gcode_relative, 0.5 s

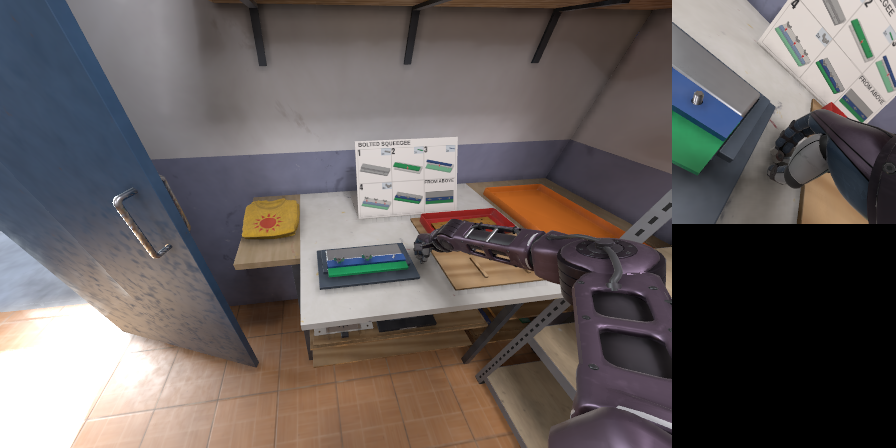R 603 -357 12, 0 0 -100, 99 -11 0, 24, tips 13 21 104, 20 58 105, 5 58 105, -9 34 56, -18 33 50. Base. Camera 137 -15 550, 78 -11 -62, -14 -99 0

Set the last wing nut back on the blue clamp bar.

G91 G1 X0.0 Y0.0 Z0.0 A0.0 B0.0 C0.0 S10.3
M100 (thumb) -0.1 6.0 0.0
M100 (index) 0.1 -9.0 0.1
M100 (middle) 0.0 -9.1 0.0
